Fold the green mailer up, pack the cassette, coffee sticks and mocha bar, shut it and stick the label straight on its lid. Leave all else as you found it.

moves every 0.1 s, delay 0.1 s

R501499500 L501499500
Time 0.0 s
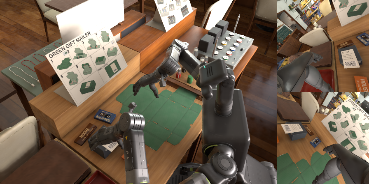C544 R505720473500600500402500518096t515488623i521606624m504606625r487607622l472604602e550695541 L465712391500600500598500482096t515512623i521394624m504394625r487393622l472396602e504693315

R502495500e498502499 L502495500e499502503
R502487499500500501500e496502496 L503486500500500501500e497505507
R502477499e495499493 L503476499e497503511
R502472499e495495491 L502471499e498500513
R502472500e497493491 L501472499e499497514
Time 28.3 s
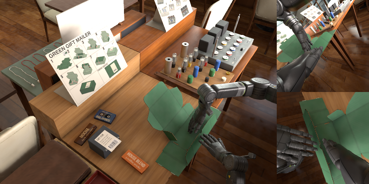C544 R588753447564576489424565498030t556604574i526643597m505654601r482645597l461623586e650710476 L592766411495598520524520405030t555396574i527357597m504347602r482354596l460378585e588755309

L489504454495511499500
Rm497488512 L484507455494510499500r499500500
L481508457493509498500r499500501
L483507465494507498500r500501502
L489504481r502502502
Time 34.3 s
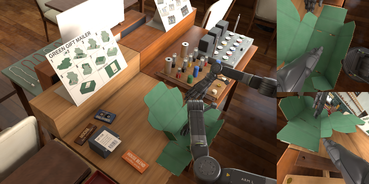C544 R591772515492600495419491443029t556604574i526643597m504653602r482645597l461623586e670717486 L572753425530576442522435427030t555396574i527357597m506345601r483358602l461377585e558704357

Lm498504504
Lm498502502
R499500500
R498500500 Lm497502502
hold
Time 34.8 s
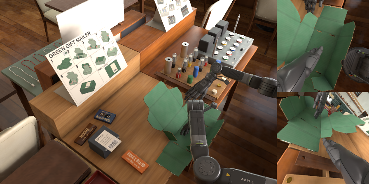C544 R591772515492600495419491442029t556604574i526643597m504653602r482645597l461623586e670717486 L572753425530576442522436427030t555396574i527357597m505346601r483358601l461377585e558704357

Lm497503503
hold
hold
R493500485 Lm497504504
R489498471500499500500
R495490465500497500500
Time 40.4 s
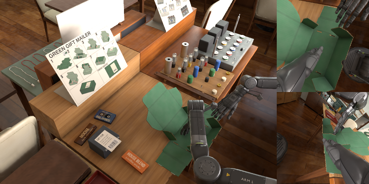C544 R623764476492600495419491443029t556604574i527643596m505653601r483645597l460623586e721716489 L572753426529576442522436426029t555396574i527357597m504346602r483358601l461377585e558704357

R500500500500501500500 Lm498508508
R514505492501511500500
R533511481503524501500
R542514473503530502500 Lm498508508
R534513474503525504500
R523513479502520504500
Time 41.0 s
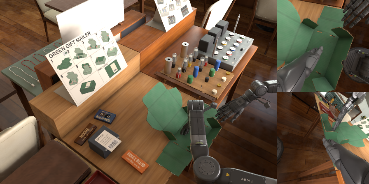C544 R633767471491600500407491464029t556604574i527643596m505653601r483645597l460623586e735707486 L572753426529576442522436426029t555396574i527357597m504347602r483358601l461377585e558704358

R517514483502518503500
R514517484502517504500e514499492
R506524487503515508500e511519488
R498531491505512511500e512539481 Lm498509509
R494536494506511512500
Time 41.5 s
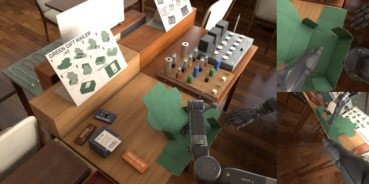C544 R642775463483598507402484493029t556604574i527643596m505653601r483645597l460623586e744704482 L572753426529576442522436426030t555396574i527357597m504346601r483358601l461377585e558704358

R490534497506511512500 Lm498509510
R482527504506511511500
R472518511506511510500
R467510515506510508500
R469502514505508507500 Lm498508509
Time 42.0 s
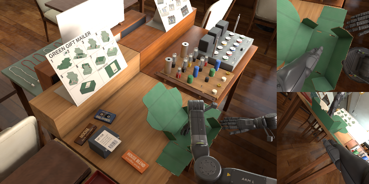C544 R635789463467592520407465508029t556604574i527643596m505653601r483645597l460623586e747730467 L572753425529576442522436427030t555396574i527357597m504346601r483358601l461377585e558704358

R478490511504505506500
R487478509501500504500
R495468512498492500500 Lm498509509
R498466515496486496500 Lm498508508
R500472515495486495500m499502499 Lm498509509
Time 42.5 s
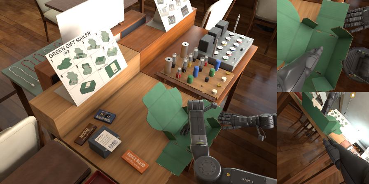C544 R626783469461589525410458511029t556604574i527643596m505652603r483645597l460623586e742735466 L572753425529576442522436427030t555396574i527357597m504346602r483358601l461377585e559704358

R499480512495489495500i499499501 Lm499508508
R498484510495490495500i498500501 Lm499508507
R498484510496490495500
R498485510496490495500i499502499 Lm499509508
R498485511496491495500i499504496 Lm499510509
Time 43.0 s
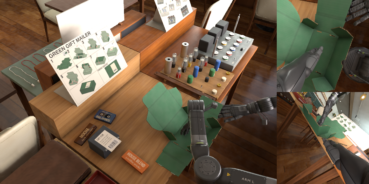C544 R626773474465593511406466494028t556604574i527640601m505654602r483645597l460623586e738712483 L572753426529576442522436427030t555396574i527357597m504346601r483358601l461377585e558704358

R497484511496491495500i499503497 Lm498508509
R494481510496490494500i500503497 Lm498508508
R489477507495488492500i501503497
R485474505495486490500i501504495 Lm498510510
R479475498497485490500i501504495
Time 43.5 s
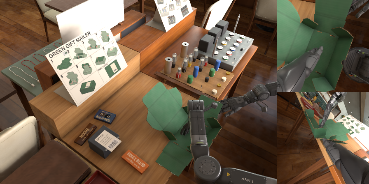C544 R625765479474597501405475481029t556604574i526642600m505654602r483645597l460623586e733702488 L572753426529576442522436426029t555396574i527357597m504347601r483358601l461377585e558704358

R471481491499485491500i501504495
R465490485501485491500i501505493e453513512
R463498484503484491500i501503496 Lm499510510
R481503490503490493500i501503496
R510506498502502496500i501501498 Lm499510511
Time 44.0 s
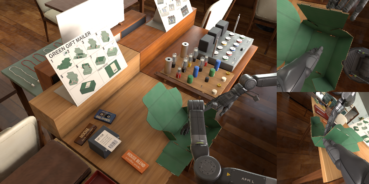C544 R612758475490599495410489457031t556604574i527647593m505654602r483645597l460623586e714707493 L572753426529576442522436426029t555396574i527357597m504347602r483358601l461377585e558704357

R536508503502512496500
R548511500503515494500i501498502 Lm497509509
R546507489503513491500i502494507 L501507496m497508508
R539499477503510487500i503491512 L499499502m498509509
R531490466504508484500i503488515 L497487504m498508508
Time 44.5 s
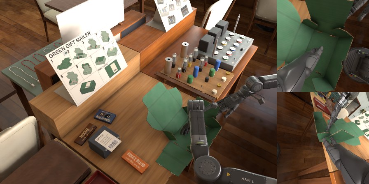C544 R625761474497600499405497470035t556604574i523653583m505654602r483645597l460623586e725703491 L572753426529576442522436427029t555396574i527357597m504347603r483358601l461377585e559704358

R522483462505507483500i503494508 L497471502493501497500m499508508
R515479459504507482500i500499502m500501499 L493463491502505500500m500501501r500501500
R510477457503506482500m500499500 L487465474514512504500m501495494r500497496e481485461
R502479455502507482500m500500499e443506512 L477476459523517508500m501493493e474494431
R493482452501509484500m500499500 L471483453529521510500m501494493e478502414
